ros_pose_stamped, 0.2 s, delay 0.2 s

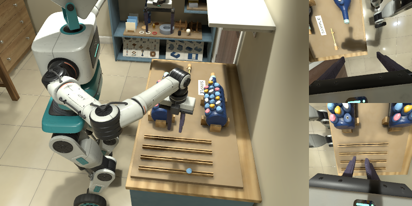R 479 -270 166, -1 0 -100, 95 -30 -1, 36. L 431 383 253, 0 0 -100, -99 12 0, 128. Base. Camera 385 -976 988, 1 72 -69, 100 -1 0
right_pose: {position: {x: 0.4792, y: -0.2701, z: 0.1664}, orientation: {x: -0.806, y: -0.592, z: 0.001, w: 0.003}}
right_gripper: {position: 0.0355}
left_pose: {position: {x: 0.4307, y: 0.3830, z: 0.2535}, orientation: {x: -0.663, y: 0.749, z: 0.000, w: 0.000}}
left_gripper: {position: 0.1280}
base: {forward: 0.0000, left: 0.0000, turn_left: 0.000}

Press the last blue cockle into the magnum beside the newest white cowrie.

right_pose: {position: {x: 0.5196, y: -0.3639, z: 0.1346}, orientation: {x: -0.704, y: -0.710, z: 0.000, w: -0.001}}
left_pose: {position: {x: 0.4308, y: 0.3829, z: 0.2533}, orientation: {x: -0.663, y: 0.749, z: 0.001, w: 0.000}}
base: {forward: 0.0002, left: 0.0000, turn_left: 0.000}
